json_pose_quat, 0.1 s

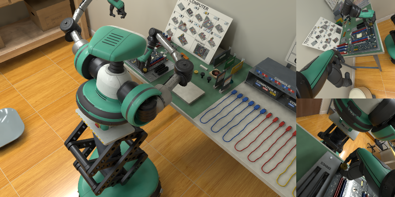R 364 124 886, 0 0 -100, -100 -9 0, 11, tips 15 29 125, 15 65 126, 6 44 74, -10 41 65, -21 39 60. L 457 497 1023, 0 0 -100, -50 87 0, 22, tips 17 -21 106, 17 -72 108, 6 -44 74, -10 -41 66, -21 -39 59. Base. Camera -407 -819 1964, 43 51 -74, 76 -65 -1
{"right": {"position": [0.364, 0.124, 0.886], "rotation": [0.001, -0.737, 0.675, 0.002], "gripper": 0.011, "thumb": [0.015, 0.029, 0.125], "index": [0.015, 0.065, 0.126], "middle": [0.006, 0.044, 0.074], "ring": [-0.010, 0.041, 0.065], "little": [-0.021, 0.039, 0.060]}, "left": {"position": [0.457, 0.497, 1.023], "rotation": [0.001, 0.258, -0.966, -0.001], "gripper": 0.022, "thumb": [0.017, -0.021, 0.106], "index": [0.017, -0.072, 0.108], "middle": [0.006, -0.044, 0.074], "ring": [-0.010, -0.041, 0.066], "little": [-0.021, -0.039, 0.059]}, "base": [0.000, 0.000, 0.000]}

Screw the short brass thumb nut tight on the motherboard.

{"right": {"position": [0.365, 0.124, 0.886], "rotation": [0.000, -0.737, 0.676, 0.000], "gripper": 0.000, "thumb": [0.015, 0.035, 0.125], "index": [0.015, 0.065, 0.125]}, "left": {"position": [0.458, 0.497, 1.023], "thumb": [0.017, -0.021, 0.107], "middle": [0.006, -0.043, 0.074], "little": [-0.022, -0.039, 0.060]}}
